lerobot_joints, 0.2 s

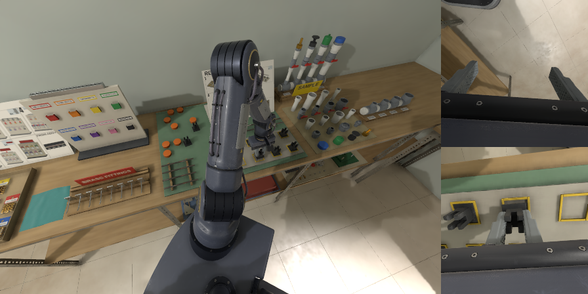R joints 62 22 -40 114 19 29 -60, 7 -558 65, -12 -1 -99, 75 65 -10, 24. L joints 15 -5 -3 113 -21 66 -11, 315 363 263, 0 0 -100, 0 100 0, 110. Torso joints 522. Base. Head -66 54. Camera 1 -67 745, 24 -53 -81, -91 -41 0
{"right_j1.pos": 61.6, "right_j2.pos": 21.7, "right_j3.pos": -39.6, "right_j4.pos": 113.7, "right_j5.pos": 18.6, "right_j6.pos": 28.9, "right_j7.pos": -60.5, "right_grip.pos": 22, "left_j1.pos": 15.2, "left_j2.pos": -4.6, "left_j3.pos": -3.3, "left_j4.pos": 113.1, "left_j5.pos": -21.0, "left_j6.pos": 66.4, "left_j7.pos": -10.8, "left_grip.pos": 100, "t1.pos": 521.8, "forward.pos": 0.0, "left.pos": 0.0, "turn_left.pos": 0.0, "pan.pos": -65.8, "tilt.pos": 54.4}

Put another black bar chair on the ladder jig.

{"right_j1.pos": 62.2, "right_j2.pos": 23.2, "right_j3.pos": -38.8, "right_j4.pos": 113.2, "right_j5.pos": 19.3, "right_j6.pos": 28.6, "right_j7.pos": -60.7, "right_grip.pos": 0, "left_j1.pos": 15.2, "left_j2.pos": -4.6, "left_j3.pos": -3.2, "left_j4.pos": 113.1, "left_j5.pos": -21.0, "left_j6.pos": 66.4, "left_j7.pos": -10.8, "left_grip.pos": 100, "t1.pos": 521.8, "forward.pos": 0.1, "left.pos": 0.1, "turn_left.pos": 0.0, "pan.pos": -65.7, "tilt.pos": 54.4}
